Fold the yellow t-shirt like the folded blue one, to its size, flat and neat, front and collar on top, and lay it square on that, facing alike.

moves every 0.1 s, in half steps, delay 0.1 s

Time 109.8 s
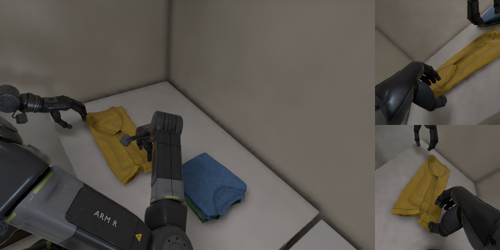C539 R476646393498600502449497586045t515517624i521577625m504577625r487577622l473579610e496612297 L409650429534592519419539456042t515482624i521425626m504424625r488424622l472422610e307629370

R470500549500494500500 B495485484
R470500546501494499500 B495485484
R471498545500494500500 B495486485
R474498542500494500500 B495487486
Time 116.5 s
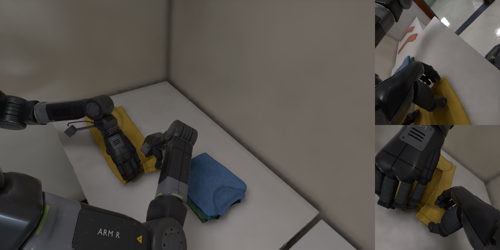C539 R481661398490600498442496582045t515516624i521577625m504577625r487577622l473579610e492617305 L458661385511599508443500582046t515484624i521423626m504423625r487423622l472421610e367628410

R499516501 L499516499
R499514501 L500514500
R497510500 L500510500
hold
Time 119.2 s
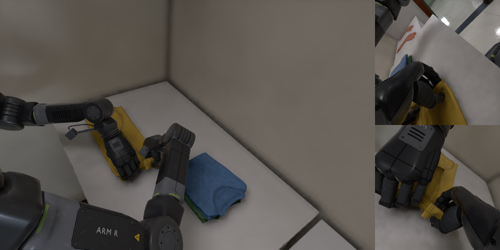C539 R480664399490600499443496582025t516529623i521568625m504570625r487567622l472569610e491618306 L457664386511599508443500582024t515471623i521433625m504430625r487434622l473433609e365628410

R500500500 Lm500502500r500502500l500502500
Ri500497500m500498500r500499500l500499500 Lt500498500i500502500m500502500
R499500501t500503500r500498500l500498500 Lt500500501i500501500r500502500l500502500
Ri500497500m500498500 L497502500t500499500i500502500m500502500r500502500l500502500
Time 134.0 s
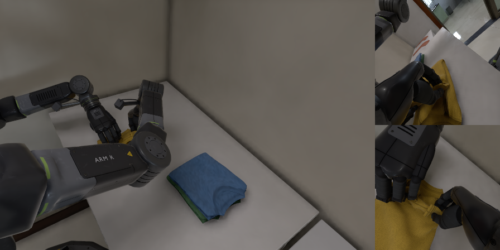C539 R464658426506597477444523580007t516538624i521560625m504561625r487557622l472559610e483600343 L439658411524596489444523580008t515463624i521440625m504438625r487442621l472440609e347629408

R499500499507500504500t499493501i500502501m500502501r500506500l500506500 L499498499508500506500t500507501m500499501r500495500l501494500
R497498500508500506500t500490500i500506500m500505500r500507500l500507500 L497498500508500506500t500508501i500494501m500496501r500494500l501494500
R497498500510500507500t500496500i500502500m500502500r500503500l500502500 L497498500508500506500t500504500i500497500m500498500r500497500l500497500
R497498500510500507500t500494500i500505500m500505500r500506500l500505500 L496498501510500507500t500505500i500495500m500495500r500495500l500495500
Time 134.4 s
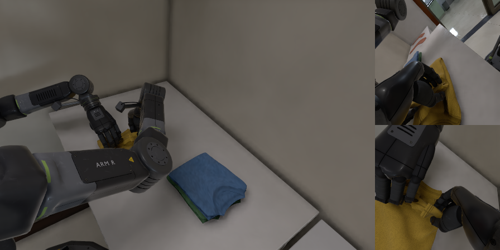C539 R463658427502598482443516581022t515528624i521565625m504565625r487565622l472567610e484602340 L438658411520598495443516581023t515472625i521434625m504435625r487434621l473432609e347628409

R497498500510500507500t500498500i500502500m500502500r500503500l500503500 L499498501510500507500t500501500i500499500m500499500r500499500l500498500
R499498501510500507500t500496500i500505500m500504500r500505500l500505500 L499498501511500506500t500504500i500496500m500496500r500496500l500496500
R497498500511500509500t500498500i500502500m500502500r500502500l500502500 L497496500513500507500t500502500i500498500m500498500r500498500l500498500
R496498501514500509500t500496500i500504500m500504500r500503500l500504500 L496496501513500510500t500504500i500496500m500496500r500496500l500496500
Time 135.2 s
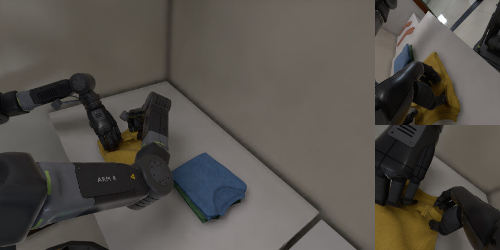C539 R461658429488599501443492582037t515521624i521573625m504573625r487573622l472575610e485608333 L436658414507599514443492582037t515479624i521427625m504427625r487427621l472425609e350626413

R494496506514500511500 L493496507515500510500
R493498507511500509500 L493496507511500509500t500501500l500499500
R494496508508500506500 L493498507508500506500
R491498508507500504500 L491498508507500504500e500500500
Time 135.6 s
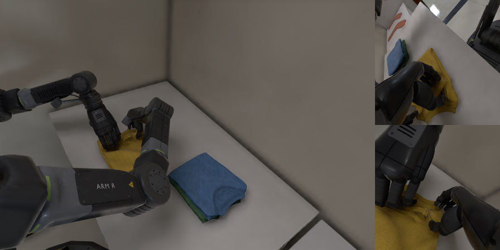C539 R460657431482598510443482580039t515520624i521574625m504574625r487574622l472576610e483611332 L435657416501597523443482580039t515480624i521426625m504426625r487426621l472424609e351625415

R491498508506500503500 L490498510506500503500
R490498510506500503500 L493498510504500504500
R490496513506500503500 L491498511504500504500
R490498513 L490498513
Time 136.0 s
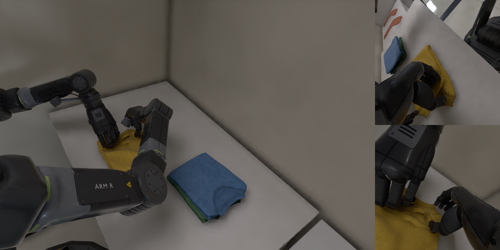C539 R458657434480597514444477580039t515520624i521574625m504574625r487574622l472576610e481612333 L433657419498596526444477580039t515480624i521426625m504426625r487426621l472424609e351624415

R491498511501500501500 L489498511504500501500
R491496511501500501500 L490498510
R493496507 L493498507
hold
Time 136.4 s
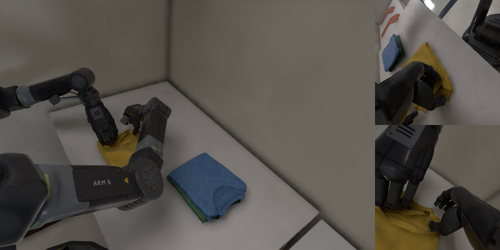C539 R456657437479597514444476579039t515520624i521574625m504574625r487574622l472576610e479611336 L431657422498596528444476579039t515480624i521426625m504426625r487426621l472424609e349623416

hold
R500500497
hold
R499498499
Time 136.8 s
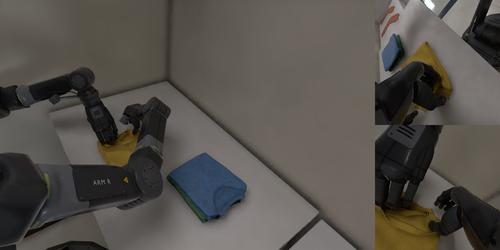C539 R456657437479597514444476579039t515520624i521574625m504574625r487574622l472576610e479611336 L431657422498596528444476579039t515480624i521426625m504426625r487426621l472424609e349623416

R499496501 L499498501
R496496504 L494498506
R491498508e497490511 L490498510
R487498513e497486514 L489498511
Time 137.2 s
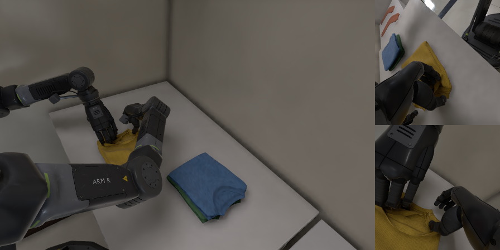C539 R455657438479597514444476579039t515520624i521574625m504574625r487574622l472576610e479610337 L430657423498596528444476579039t515480624i521426625m504426625r487426621l472424609e348623417

R489498514e497486517 L490498513
R490498513e496488516 L490498513
R491498511e497488514 L491498511
R491496511e494488514 L491498511
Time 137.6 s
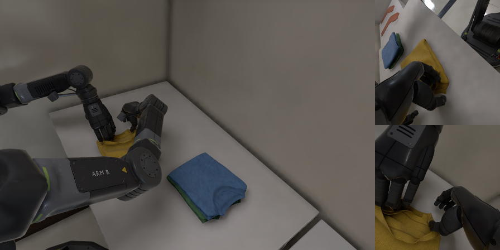C539 R452657442479597514444476579039t515520624i521574625m504574625r487574622l472576610e478607340 L428658426498596528444476579039t515480624i521426625m504426625r487426621l472424609e346622418

R493496510e496488513 L491498508
R491496508e497488511 L491496508
R493496507e498488513 L491496508
R493494507e498486513 L493494510
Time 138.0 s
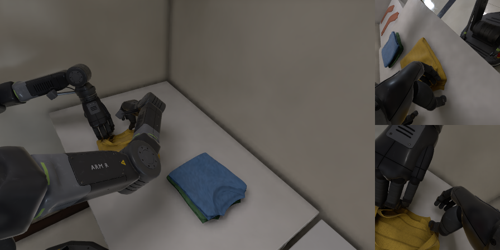C539 R451657444479597514444476580039t515520624i521574625m504574625r487574622l472576610e477605343 L426657429498596528444476579039t515480624i521426625m504426625r487426621l472424609e344621418

R493486507499500499500e501482513 L494488508499500499500
R494480506497500497500e506480514 L494478506497500497500
R496474504497500497500e510476513 L496474504494500497500
R499474501496500499500e513476510 L496474501494500497500
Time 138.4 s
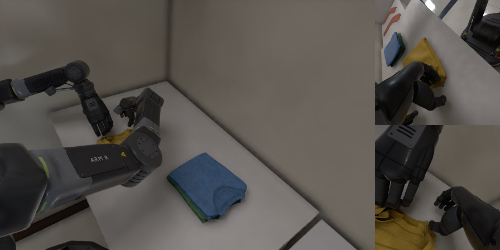C539 R450654446481597513444478580039t515520624i521574625m504574625r487574622l472576610e478601345 L425654430499597526444478580039t515480624i521426625m504426625r487426621l472424609e343619420

R501472499496500496500e514476509 L499474499494500497500
R503476494496500496500e514478506 L503476494496500496500
R503474492494500497500e517474503 L506474492496500496500
R506474489494500497500e520474503 L506476489494500497500
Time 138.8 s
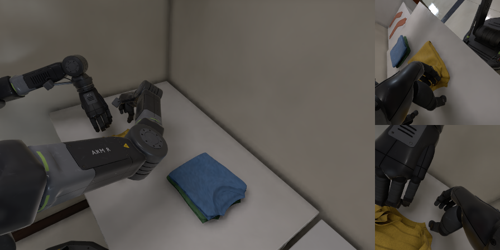C539 R450649445483598509443483581039t515520624i521574625m504574625r487574622l472576610e482596346 L425649430502598522443483581039t515480624i521426625m504426625r487426621l472424609e343619420

R506474486493500496500e521472502 L509474486493500496500
R510474485493500496500e521472499 L510474485493500496500
R511472480493500496500 L511474480493500496500
R513474479492500494500 L513474479494500494500
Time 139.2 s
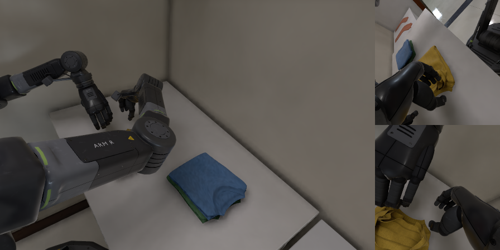C539 R452644442486599504443488581039t515520624i521574625m504574625r487574622l472576610e487590346 L427645427505598517443489581039t515480624i521426625m504426625r487426621l472424609e345619421

R513478479494500494500 L511476480494500494500
R509482483496500496500 L510484485494500497500
L504492490
hold
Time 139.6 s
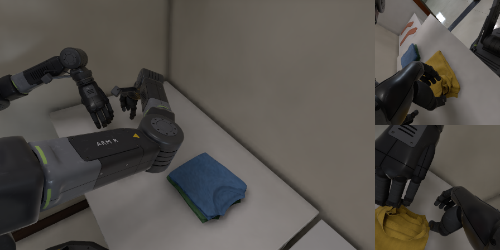C539 R454641439489599501443493582039t515520624i521574625m504574625r487574622l472576610e490588345 L429641424507599514443493582039t515480624i521426625m504426625r487426621l472424609e347619421

L500498497
hold
R503496497
R507496496 L509498494501500501500
R516496496 L517498492503500503500
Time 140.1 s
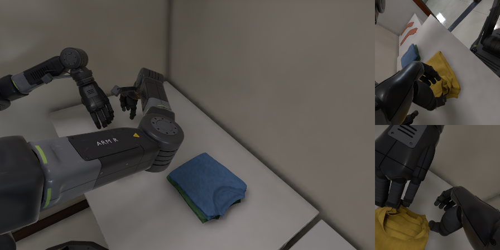C539 R455641439489599501443493582039t515520624i521574625m504574625r487574622l472576610e490588345 L429641424507599513443493582039t515480624i521426625m504426625r487426621l472424609e347619421

R526496492 L530500487503500506500
R534494489 L535502485501500507500
R543494486501500501500 L537506483501500507500
R547494485t500499500l500501500 L535508485503498509500
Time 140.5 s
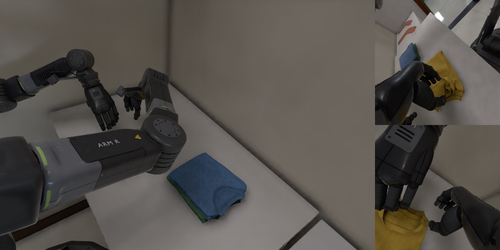C539 R460640438489599501443493582039t515520624i521574625m504574625r487574622l472576610e492588342 L435642422503599515443490582039t515480624i521426625m504426625r487426621l472424609e355620421

R547496482 L534508486503498509500
R547496479i500501500m500501500r500501500 L531510486501500507500
R544496476 L527512487503500506500
R543496475 L526512489503500506500
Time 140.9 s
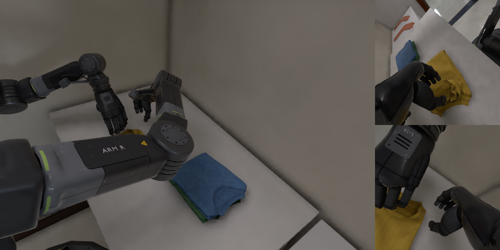C539 R470640434489599501443492582040t514519624i521574625m504575625r487575622l472577610e496588338 L442645419497599516443485581039t515480624i521426625m504426625r487426621l472424609e363620421

R538496473501500501500 L524514490503498506500
R536498471l500501500e521498473 L521518490504498507500
R531498466 L520524492504500507500
R530496465t501499500i500501500m500501500r500501500 L520528492501500507500
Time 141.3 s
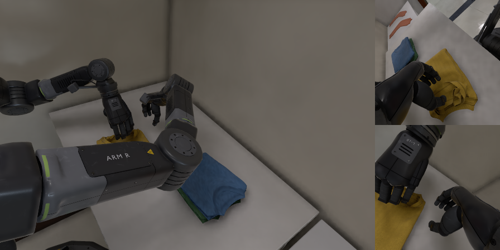C539 R478640429488599502443492582041t514519624i521575626m504575625r487575622l472577610e500588332 L447649418492598518444480580039t515480624i521426625m504426625r487426621l472424609e369620420

R526498461 L517530492501500507500
R526500461501500501500t500498500i500502500m500502500r500502500l500502500 L514528494503498506500
R527502459i500501500m500501500 L510524496
R526502461501500501500t500498500i500501500m500501500 L506518497501500501500
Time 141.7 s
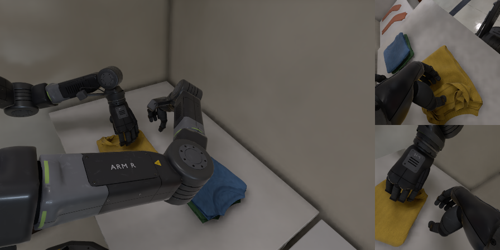C539 R484640421488599503443491582044t515518624i521576626m504577625r487577622l472579610e505589324 L450655417487597519444476579039t515480624i521426625m504426625r487426621l472424609e373621418

R523502463i500501500r500501500 L497514503
R520502469m500501500 L491510508
R514500477 L487506515
R509500483 L486502517
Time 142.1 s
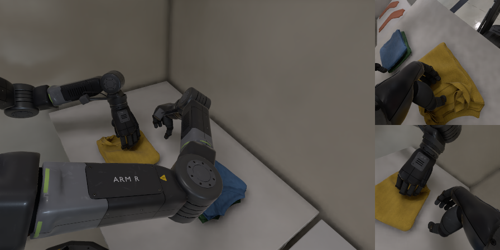C539 R489641414487599503443490582046t515516624i521577626m504577625r487578622l472579610e507590318 L450658418486597520444476580039t515480624i521426625m504426625r487426621l472424609e372621419

L486500517
R501498496 L487498515
R499498499501500501500 L487498515
L486498517e493500501
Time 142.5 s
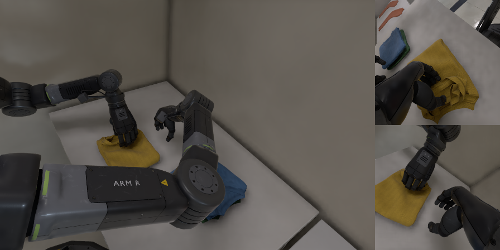C539 R490641413487599503443490582046t515516624i521577626m504578625r487578622l472579610e508590317 L447658422486597520444476580039t515480624i521426625m504426625r487426621l472424609e369620420

L486500517
L486500517
L489498514
L491498511
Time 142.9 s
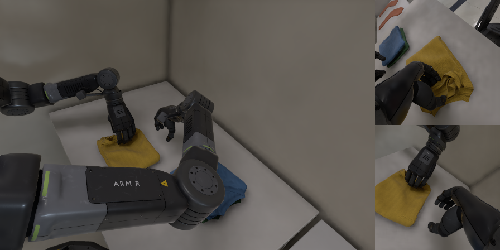C539 R490641413486599504443489582046t515516624i521577626m504578625r487578622l472579610e507591317 L444659426486597520444476580039t515480624i521426625m504426625r487426621l472424609e367620420

hold
L497498500
hold
hold
hold
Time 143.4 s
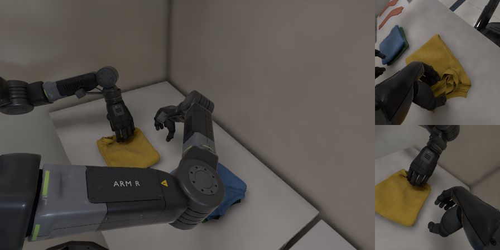C539 R490641413486599504443489582046t515516624i521577626m504578625r487578622l472579610e507591317 L444659427486597520444476580039t515480624i521426625m504426625r487426621l472424609e367620421

L496498504
L491498508
L487500515
L486500517
L484500518
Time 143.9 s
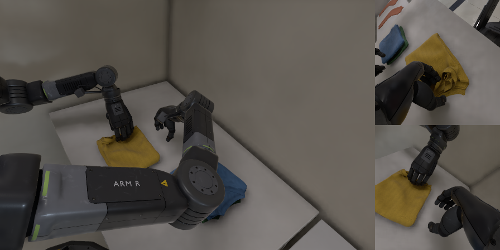C539 R490641413486599504443489582046t515516624i521577626m504578625r487578622l472579610e507591317 L442659429486597520444476580039t515480624i521426625m504426625r487426621l472424609e365619422

L486498517
L486498517
L487498515
L487498513
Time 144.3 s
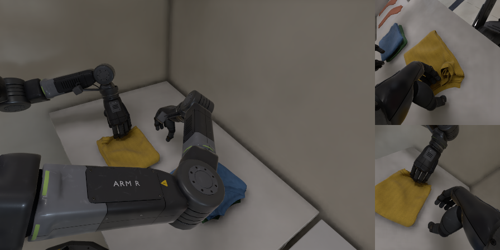C539 R490641413486599504443489582046t515516624i521577626m504578625r487578622l472579610e507591317 L439659433486597520444476580039t515480624i521426625m504426625r487426621l472424609e363618423

L489498511
L490498510
L490496510
L490490507
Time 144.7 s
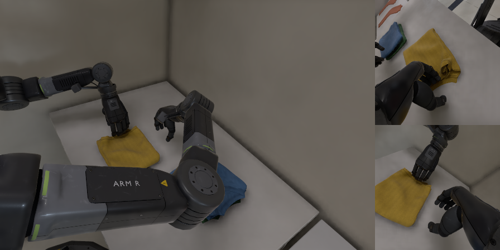C539 R490641413486599504443489582046t515516624i521577626m504578625r487578622l472579610e507591317 L437659436486597520444476580039t515480624i521426625m504426625r487426621l472424609e361618424

L490480507499500499500
L490472504497500497500
L491468503494500497500
L494470497494500497500
